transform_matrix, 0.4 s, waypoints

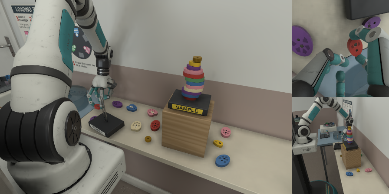R 495 256 38, -27 1 -96, -26 96 8, 41, tips 0 15 127, 41 -16 146, 24 36 146, -16 22 108, -26 -9 109. Camera -78 -296 523, 76 40 -51, 45 -89 -3
matrix: -0.926 -0.263 -0.271 0.495 -0.275 0.961 0.007 0.256 0.259 0.081 -0.962 0.038; gripper: 0.041; thumb: 0.000 0.015 0.127; index: 0.041 -0.016 0.146; middle: 0.024 0.036 0.146; ring: -0.016 0.022 0.108; little: -0.026 -0.009 0.109

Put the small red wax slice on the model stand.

matrix: -0.855 -0.435 -0.282 0.477 -0.442 0.896 -0.040 0.248 0.270 0.090 -0.958 0.111; gripper: 0.026; index: 0.036 -0.008 0.145; middle: 0.025 0.028 0.145
